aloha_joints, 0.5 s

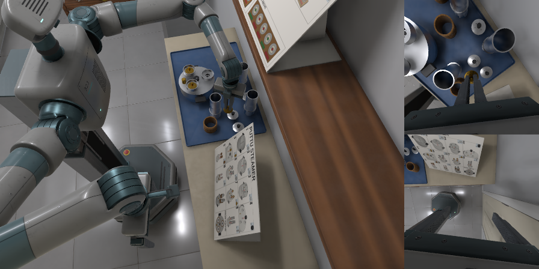R joints 12 119 4 121 -57 89 -151, 370 -476 474, 0 0 -100, 0 -100 0, 128. L joints 86 25 -101 93 -95 77 -43, 625 93 137, 0 -1 -100, 93 -37 1, 11. Torso joints 853. Base. Camera 531 -618 1209, -3 47 -88, 100 -1 -4
[1.497, 0.435, -1.758, 1.619, -1.654, 1.345, -0.749, 0.08, 0.214, 2.083, 0.069, 2.114, -0.988, 1.553, -2.642, 1.00, 0.853, 0.000, 0.000, 0.000]

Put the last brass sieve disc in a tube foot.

[1.574, 0.659, -1.726, 1.743, -1.594, 1.410, -0.980, 0.00, 0.213, 2.084, 0.069, 2.114, -0.988, 1.553, -2.642, 1.00, 0.853, 0.000, 0.000, 0.000]
